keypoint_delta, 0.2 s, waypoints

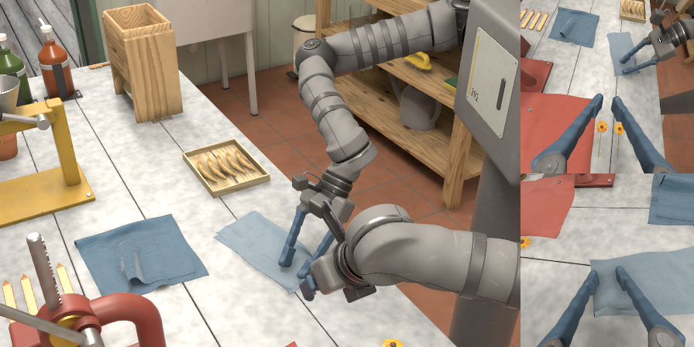R 45 819 910, -45 78 -43, -68 0 73, 34. L 69 680 707, -27 79 55, 90 0 43, 18. Camera 1701, -2 55 83, 100 3 0

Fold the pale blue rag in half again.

R499503499495502509509502495 L500500500
